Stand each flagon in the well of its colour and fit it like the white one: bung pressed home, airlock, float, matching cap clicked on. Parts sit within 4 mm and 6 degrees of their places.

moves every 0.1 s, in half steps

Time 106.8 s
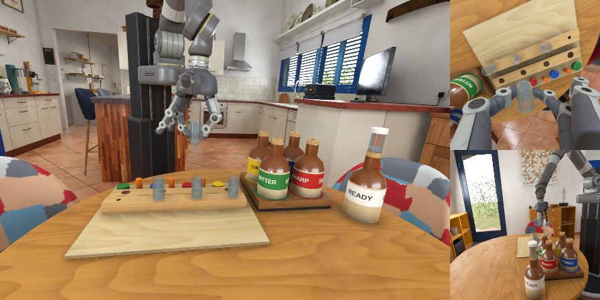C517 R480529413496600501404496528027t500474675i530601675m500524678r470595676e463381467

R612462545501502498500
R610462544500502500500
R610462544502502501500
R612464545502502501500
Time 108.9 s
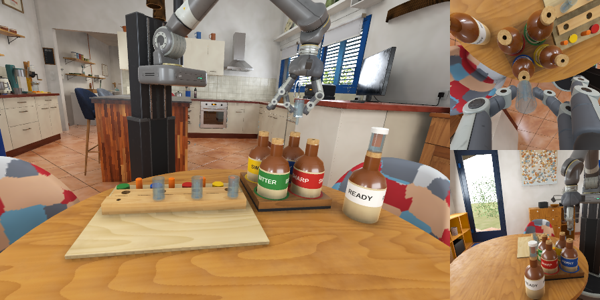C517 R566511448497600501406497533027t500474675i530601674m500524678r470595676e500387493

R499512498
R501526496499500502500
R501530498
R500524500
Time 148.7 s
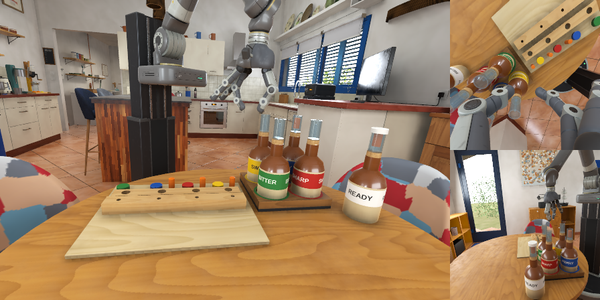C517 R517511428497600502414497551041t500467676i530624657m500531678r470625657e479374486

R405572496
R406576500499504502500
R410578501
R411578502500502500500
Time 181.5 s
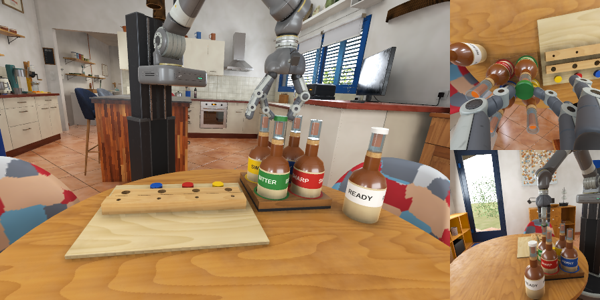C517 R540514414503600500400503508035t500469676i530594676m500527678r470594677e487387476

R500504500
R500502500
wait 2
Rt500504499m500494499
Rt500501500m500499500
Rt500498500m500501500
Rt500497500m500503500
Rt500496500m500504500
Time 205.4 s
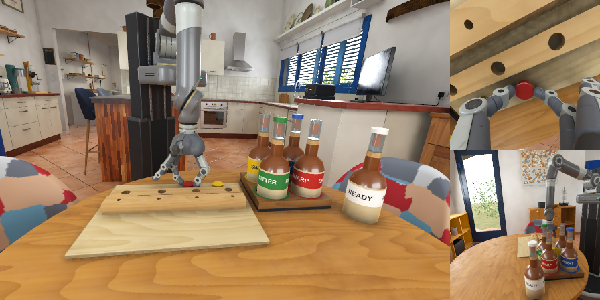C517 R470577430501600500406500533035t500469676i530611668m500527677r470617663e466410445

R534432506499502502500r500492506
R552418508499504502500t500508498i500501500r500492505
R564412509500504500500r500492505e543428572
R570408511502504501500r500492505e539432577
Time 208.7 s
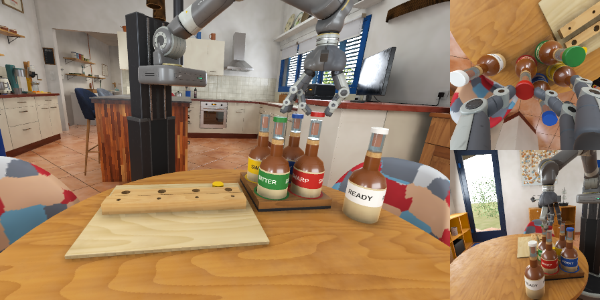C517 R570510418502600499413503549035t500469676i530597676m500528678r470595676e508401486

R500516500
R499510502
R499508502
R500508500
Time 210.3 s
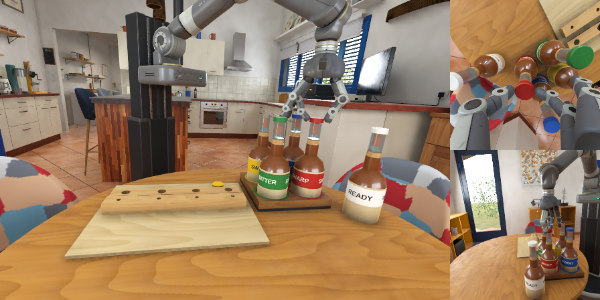C517 R570514418502600499413503549041t500466676i530597676m500530678r470595676e509403486

Ri500516490r500517491
Ri500516490r500517490
Ri500516489r500516489
Ri500513490r500514489
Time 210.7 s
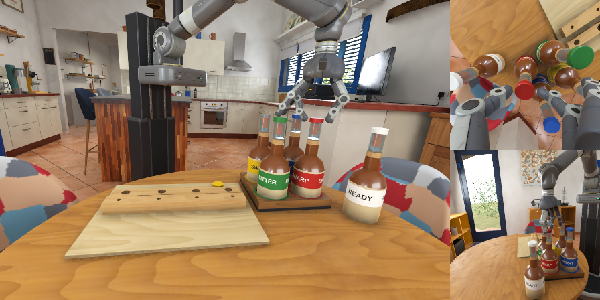C517 R570514418502600499413503549049t500463676i530614665m500535678r470613666e509403486

Ri500510492r500511492
Rr500507495
hold
Rr500501499
Ri500501499
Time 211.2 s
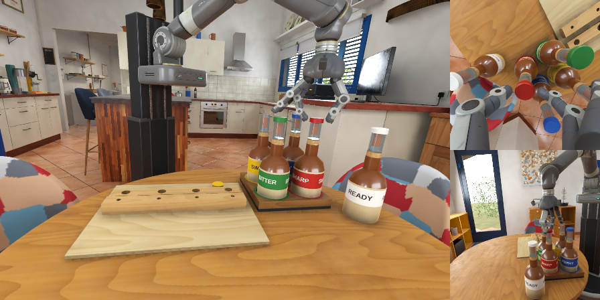C517 R570514418502600499413503549050t500463676i530624658m500535678r470624657e509403486

R500492500t500505500m500495500
R498478499
R498474501t500505500
R498482501499500498500t500505500m500495500
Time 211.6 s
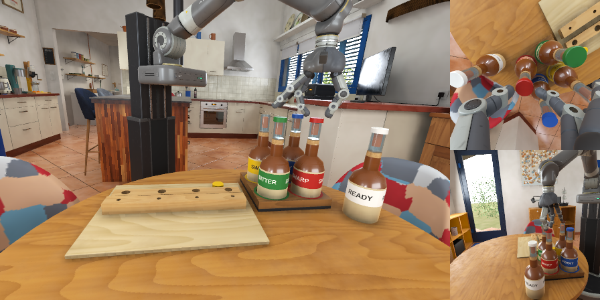C517 R570510418503600499413503549040t500467676i530624657m500531678r470625657e508401486

R499490502t500505500
R499494502t500505500m500495500
R498498501t500505500m500496500
Rt500505500m500496500
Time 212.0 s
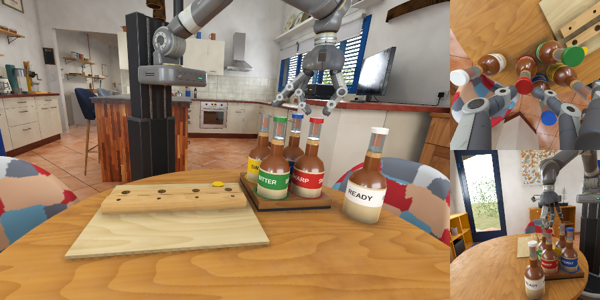C517 R569509418504600498413504549029t500473676i530624657m500525678r470625657e507400487

Rt500505500m500496500
Rt500505500m500496500
Rt500505500m500496500
Rt500505500m500496500
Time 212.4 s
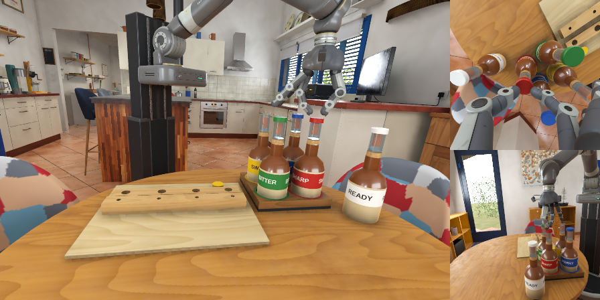C517 R569509418504600498413504549019t500478676i530624657m500521678r470625657e507400487

Rt500505500m500496500
R500502500t500505500m500496500
Rt500505500m500496500
R500502500t500505500m500496500
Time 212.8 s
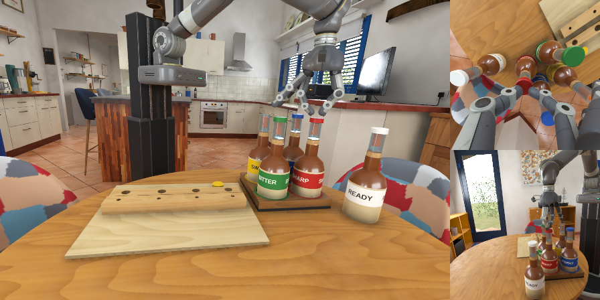C517 R569510418503600498413504549009t500484676i530624657m500516678r470625657e507400487

R500502500t500505500m500496500
Rt500505500m500495500
R500504500t500505500m500495500
R500504500m500495500
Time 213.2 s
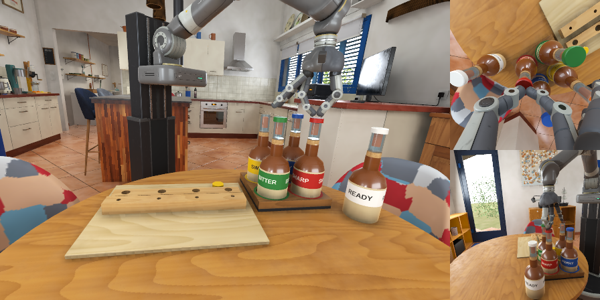C517 R569510418503600498413504549000t500489676i530624657m500511678r470625657e507400487

R499506502m500495500
R499506502t500507497i500498502m500490496r500498502e495498496
R499508502t500510495i500493506m500485493r500493506
R498512499t500519491i500493506m500474486
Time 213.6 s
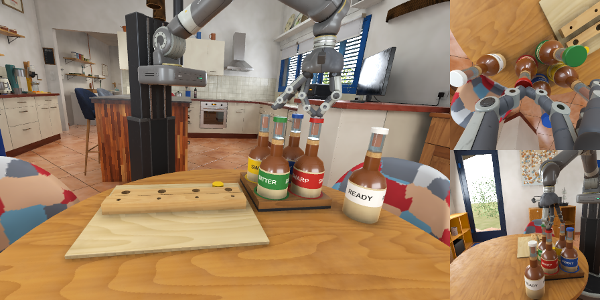C517 R569511419504600498413504549000t500491675i530621660m500509678r470621660e507400486

R498516499500500500500t500527485i500492506m500461475r500492506
R498522501t500527485i500492506m500461475r500492506
R496528501i500492506r500492506
R495534503i500492505r500492505
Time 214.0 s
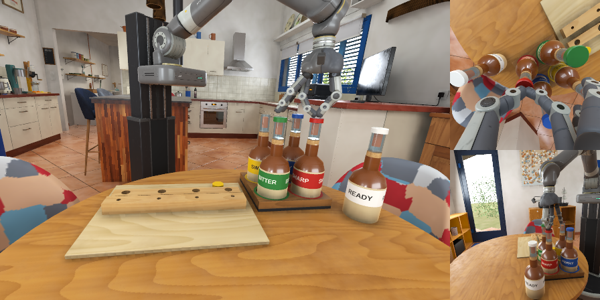C517 R569511418505600497413506549000t500492675i530611667m500508677r470612667e507400486

R495536503i500492505r500492505
Ri500492505r500492505
Ri500492505r500492505
Ri500492504r500493504
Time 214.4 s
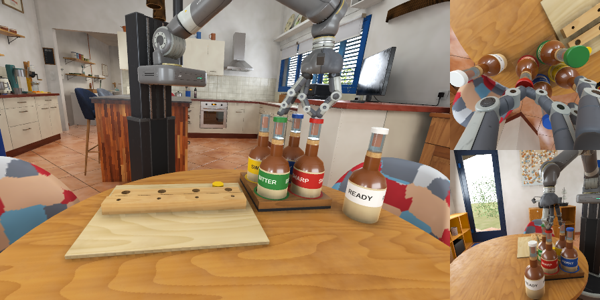C517 R569512418505600497413506549000t500492675i530602673m500508677r470602673e507400486

Ri500495502r500496502
R495522503t500521488i500500499m500467480r500501499
R495498503t500499497i500513493m500492493r500512493
R482476505501498502500t500474501i500517490m500522501r500520487
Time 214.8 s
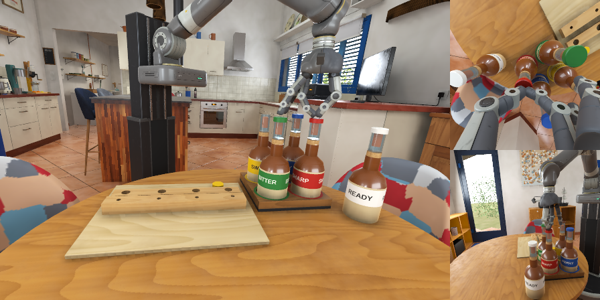C517 R569511419504600498413505549000t500490674i530606671m500508676r470606671e507399487

R460456509500496500500t500468501i500520487m500533501r500520486
R429456514500494500500t500470502i500515489
R402478518501492502500i500510492m500518501r500508493
R391494521501490502500t500491500
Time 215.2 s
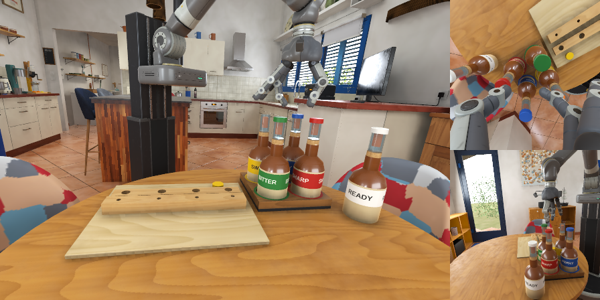C517 R551504422504600498410505544058t500459676i530623658m500540678r470623658e498386491

R389498522501488502500i500502498
R388506524501486502500
R390522525501486502500
R397542521503486503500i500503498e459478490
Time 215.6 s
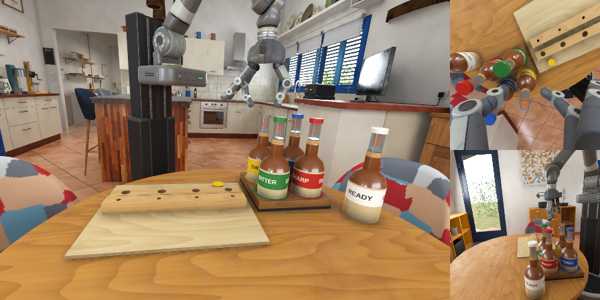C517 R527507428504600499406504534062t500457676i530622659m500541678r470625657e485375493

R409562518503484505500e474496475
R424582514501484504500i500502498
R442596511499486502500
R453604511499486502500
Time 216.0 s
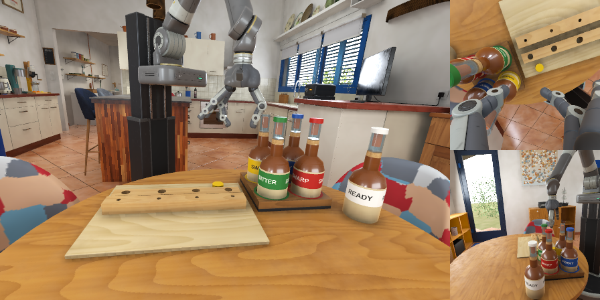C517 R511526431502600499403502523062t500456676i530625656m500541678r470625657e483377486

R458608508501486502500
R462608507501486503500
R464608508499488502500
R464604508498490499500
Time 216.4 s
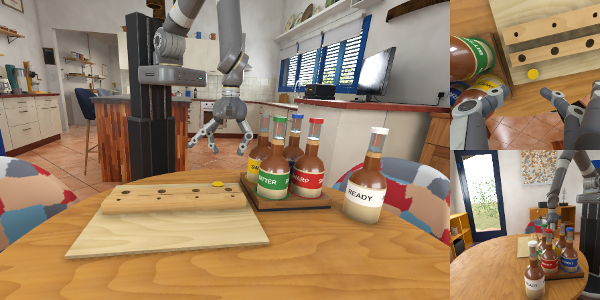C517 R502551433500600500401500512062t500456676i530625657m500541678r470625657e486390472

R466600508498490499500
R471584506500492500500
R480560504
R487536502
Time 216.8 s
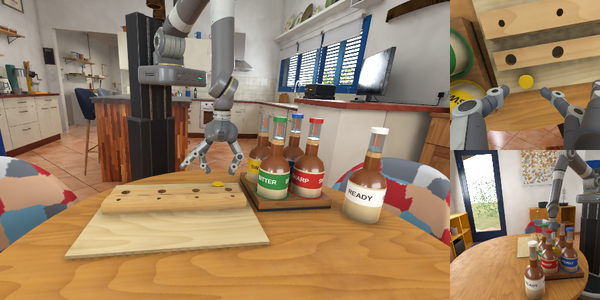C517 R497568434500600501400500508062t500456676i530625657m500541678r470625657e486403460

hold
hold
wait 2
R500500500
hold
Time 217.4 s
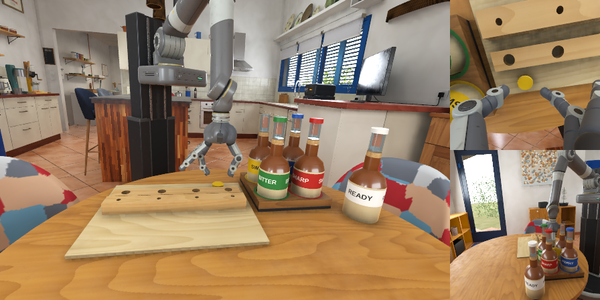C517 R496568434500600500400500508062t500456676i530625657m500541678r470625657e486404459

hold
R500522500t500505500m500495500
R500544500
R500546500t500505500m500495500
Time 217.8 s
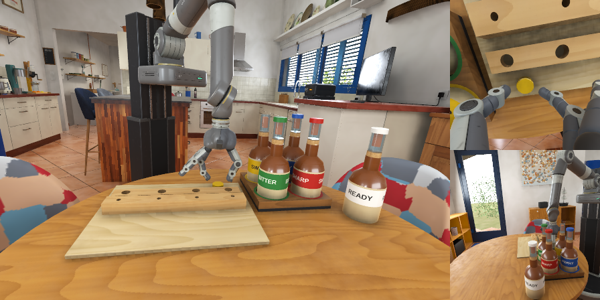C517 R496575434500600501400500508055t500460676i530625657m500538678r470625657e487409457

R500534500t500505500m500495500
R499520502t500505500m500495500
R500512500t500506500m500495500
Rt500506500m500495500
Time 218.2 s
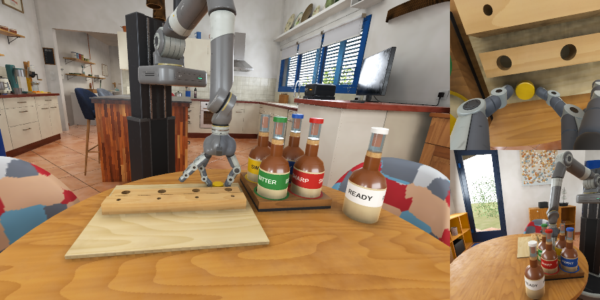C517 R496579434500600500400500508044t500465676i530625657m500532678r470625657e487414455

R500502500t500506500m500495500
Rt500506500m500495500
Rt500506500m500495500
Rt500502499i500499501m500496499r500499501
Rt500504498i500495504m500491497r500495504
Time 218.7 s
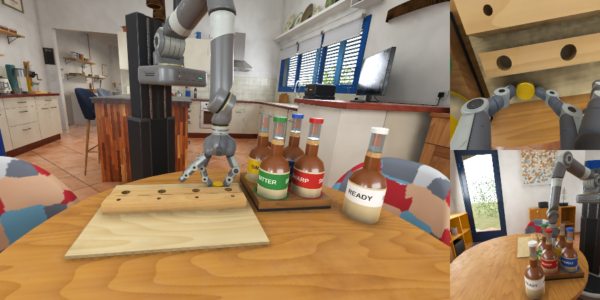C517 R496579434500600500400500508037t500470676i530625657m500530679r470625657e487414455

Rt500507497i500493506m500487495r500493506
R500496500i500493506m500488496r500493506
R502474501t500508498i500492506m500488497r500492506
R504446501i500492506r500492506
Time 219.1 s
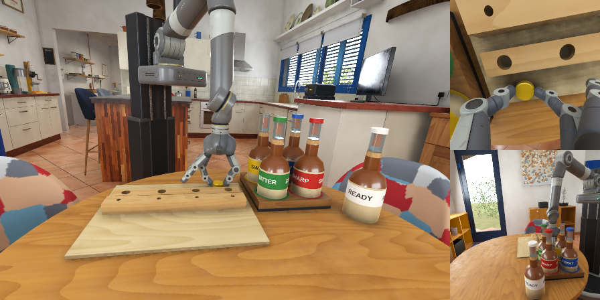C517 R496577434500600500400500508035t500469676i530617664m500528677r470617664e487412456

R510416503i500492506r500492506e493428537
R517396505i500492505m500489497r500492505e494414555
R525386506i500492505r500492505e497412570
R533384508i500493504r500492505e495416578
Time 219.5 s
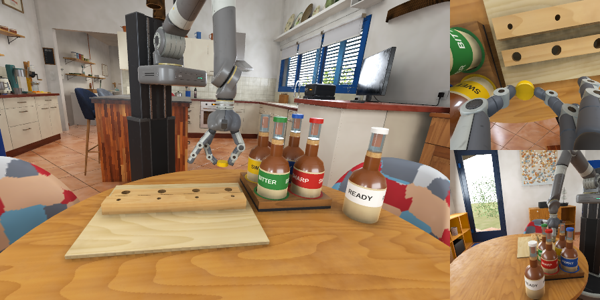C517 R500555435501600500400501508035t500470676i530606671m500528678r470607670e485394467

R537382509i500493504r500492504e492422579
R539382510e490428581
R543384511i500495502r500496502e485438577
R546388512r500496502e482448572
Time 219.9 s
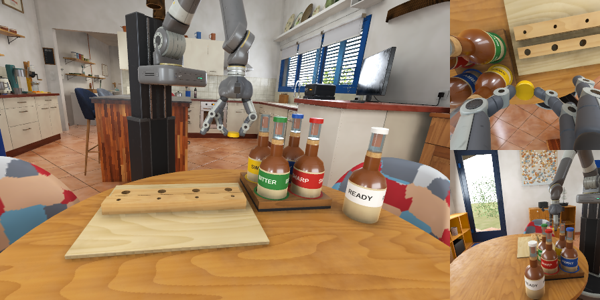C517 R509529437501600500400501508035t500470676i530599674m500528678r470599675e482377485

R557392513i500497501r500496502e484458564
R569402515i500496501r500497501e490468553
R580422518
R588446521
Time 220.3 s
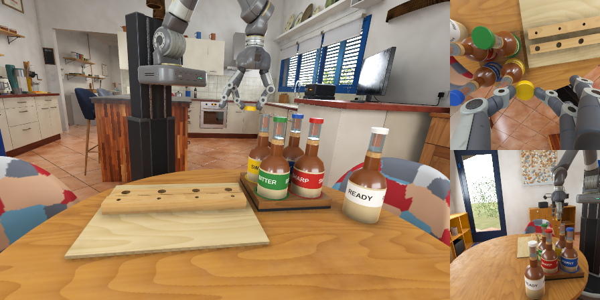C517 R523507441501600500400501508035t500470676i530594676m500528678r470595676e480370497

R578474518
R557494513
R529500507
R508500502
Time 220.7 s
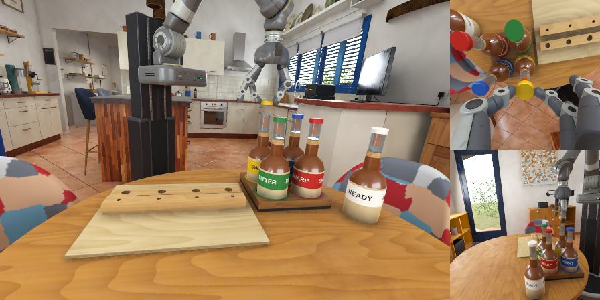C517 R536504444500600500400500508035t500470676i530594676m500528678r470595676e485372500

hold
hold
hold
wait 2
R498516499
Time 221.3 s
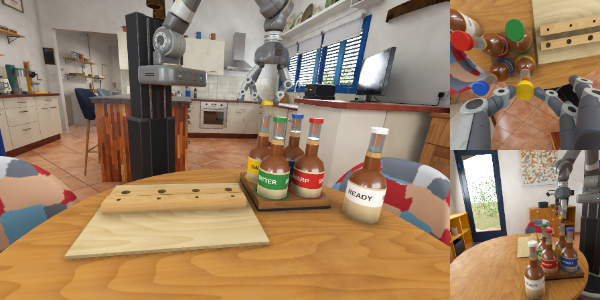C517 R536504444500600500400500508035t500470676i530594676m500528678r470595676e485372500

R499532498499500498500
R499534498
R498528499501500498500
R500518500
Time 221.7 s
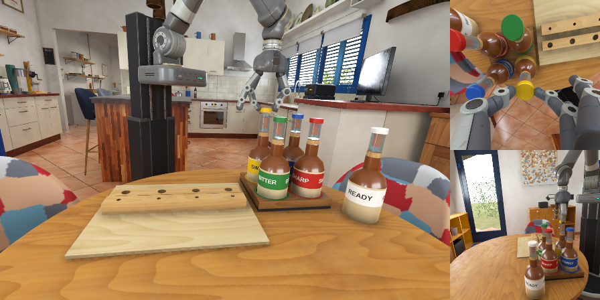C517 R536511444502600500400502508035t500470676i530594676m500528678r470595676e487374497

R501510498
R500506500
R498506499
R498506499
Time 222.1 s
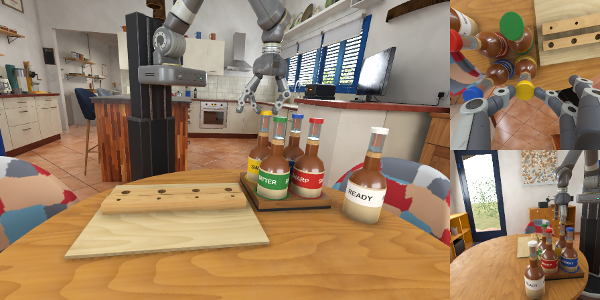C517 R536513443502600500400502508035t500470676i530594676m500528678r470595676e488375497

R500506500
R500506500
R500506500
R500504500
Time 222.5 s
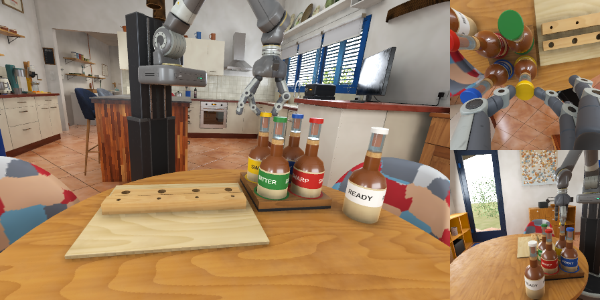C517 R536514443502600500400502508035t500470676i530594676m500528678r470595676e488376496

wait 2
Rt500504499m500494499
Rt500499500m500499500
Rt500498500m500501500
Rt500497500m500503500
Rt500496500m500504500
Rt500495500i500509496m500505500r500509496
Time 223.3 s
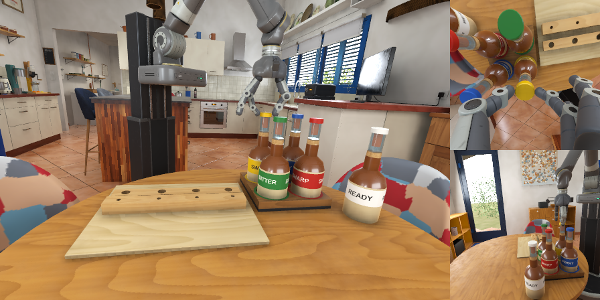C517 R536515443502600500400502508042t500466676i530594676m500531678r470595676e488376496

Ri500519490m500504500r500519490
Rm500503500r500519489
Ri500519488r500514490
Ri500514490r500510492
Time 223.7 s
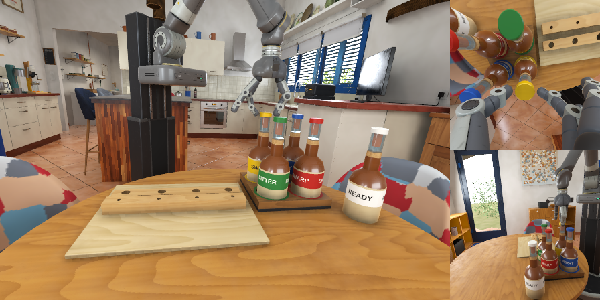C517 R536515443502600500400502508049t500463676i530614665m500535678r470614666e488376496

Ri500510492r500510492
hold
Ri500503497
Rr500501499
Ri500504496
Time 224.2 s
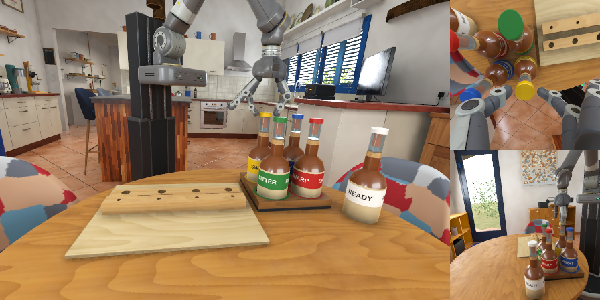C517 R536515443502600500400502508050t500463676i530622660m500535678r470624658e488376496

R500492500t500505500i500503497m500495500
R500478500
R498472501499500498500t500505500m500495500
R495480503t500505500m500495500
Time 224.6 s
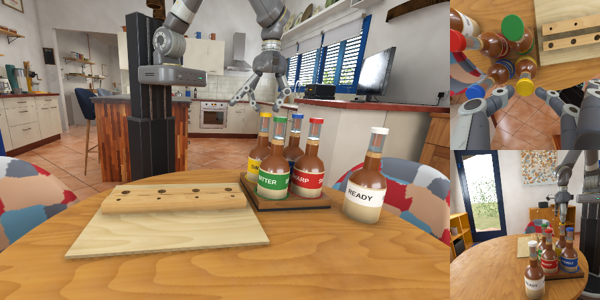C517 R535510444503600500400503508040t500467676i530621660m500530678r470623659e486374498

R496490501501500498500t500505500m500495500
R498496501501500498500t500505500m500495500
R498498501501500498500t500505500m500495500
Rt500505500m500495500
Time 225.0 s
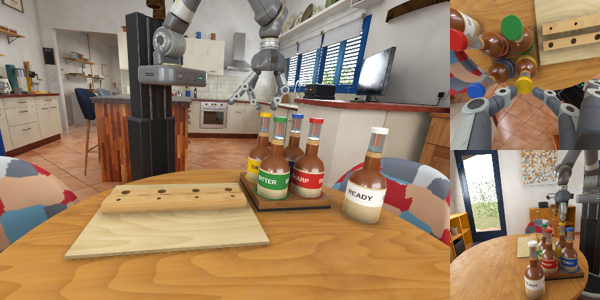C517 R535509444504600500400504508030t500472676i530621660m500525678r470623659e485372498

Rt500505500m500495500
Rt500505500m500495500
Rt500505500m500495500
R500500500t500505500m500495500
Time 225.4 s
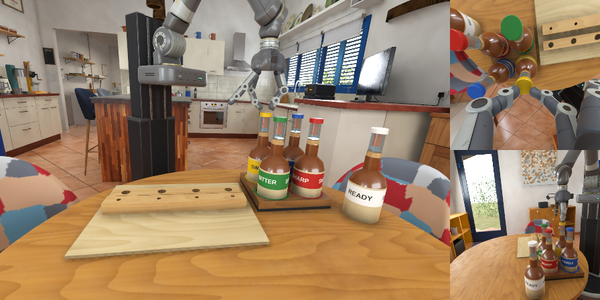C517 R535509444504600500400504508017t500479676i530621660m500518678r470623659e485372498

Rt500505500m500495500
R500502500t500505500m500495500
R500502500t500505500m500495500
R500502500t500505500m500495500
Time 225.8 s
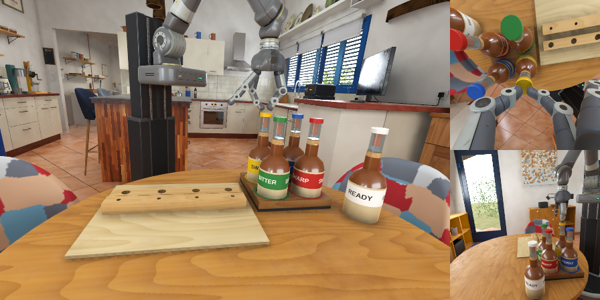C517 R535510444504600500400504508006t500484676i530621660m500513678r470623659e485372498

R500502500t500505500m500495500
R500502500t500505500m500495500
R500504500t500505500m500496500
R500504500t500503499i500503497m500495498
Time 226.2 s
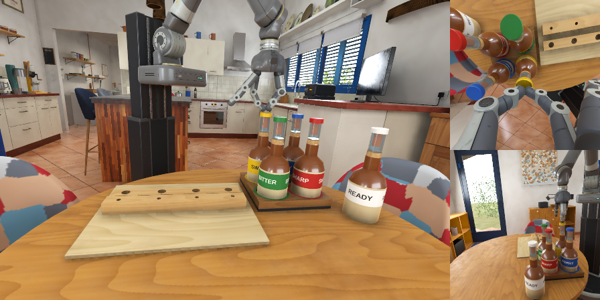C517 R535510444504600500400504508000t500488676i530621660m500509679r470623659e485373498

R500506500t500506498i500497502m500490496r500496503
R498508499t500503499i500496503m500494498r500494505
R498508499t500503499
R498512499t500507497m500488495
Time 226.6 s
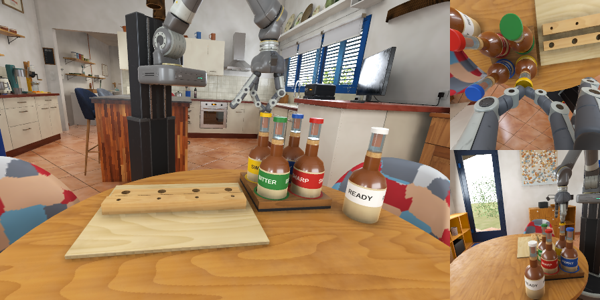C517 R535511444505600500400505508000t500489676i530613667m500508678r470615665e485373497

R498516501t500517492m500474486
R498522501t500527485i500502499m500461475r500499500
R498528501t500527485i500499500m500460474r500497502
R496532501i500498501m500461475r500497502
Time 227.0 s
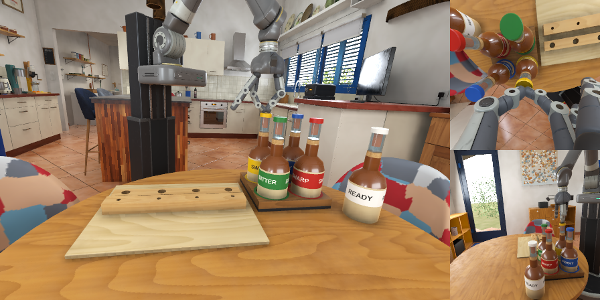C517 R535512444505600499400506508000t500490675i530611668m500506677r470609669e486373497

R496534501i500496503r500499501
Ri500492505
Ri500493504r500501499
Ri500497501
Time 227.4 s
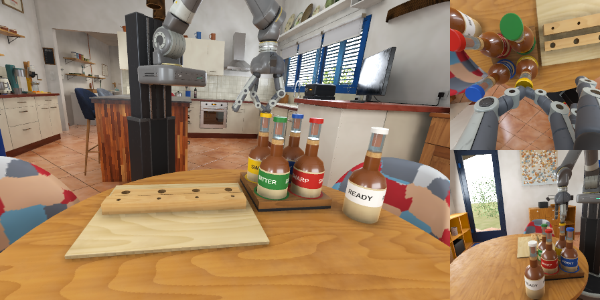C517 R535512444506600499400506508000t500490675i530604672m500507677r470608670e485373497

Ri500497502
R496522501t500521489i500499500m500467480r500502499
R496502501t500500497i500508495m500492493r500508494
R495476494t500475501i500519487m500523501r500511492
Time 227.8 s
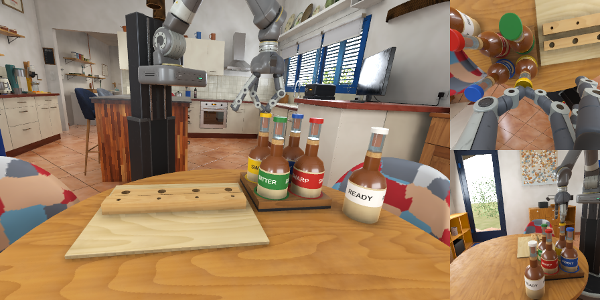C517 R535511444505600500400505508000t500488674i530608670m500507676r470612667e485373497

R497444482t500468501i500520486m500535501r500507494
R497430470499500502500t500471502i500511491r500507494
R497438455i500506495r500505496
R497454441501500504500t500492500
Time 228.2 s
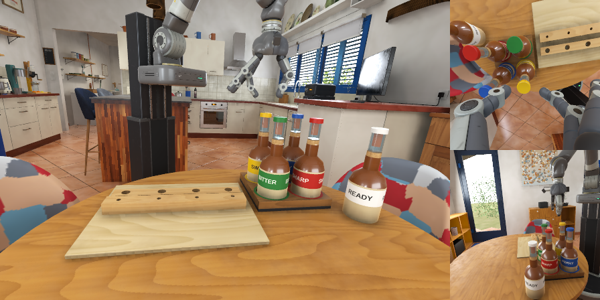C517 R534497435503600500400504508059t500459676i530624658m500540678r470617664e481370499

R494466431501500504500m500502500
R493478427501500504500r500505496
R494488425r500505495e507526456
R496494432499500502500
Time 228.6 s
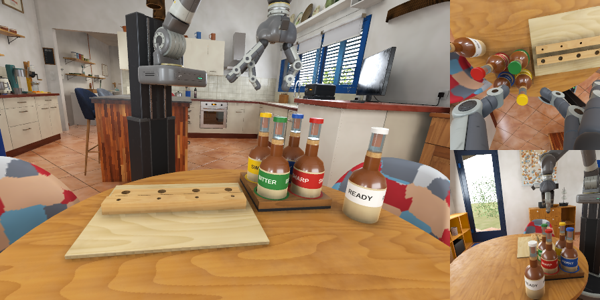C517 R532493419500600500400500508062t500456676i530625657m500541678r470621660e483374491

R496498446r500504496
R497500468r500503497
R498500487r500503497
hold
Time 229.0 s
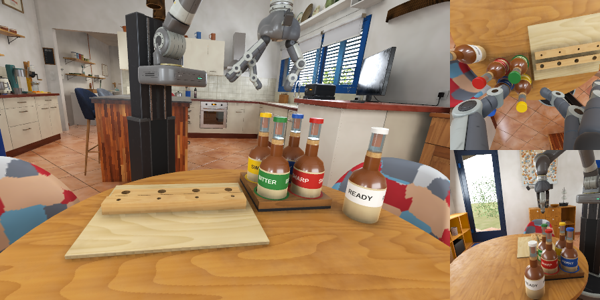C517 R532493413500600500400500508062t500456676i530625657m500541678r470620661e484378486

Rr500503497
Rr500503497
Rr500503497
Rr500503497
Rr500503497
Rr500504496
hold
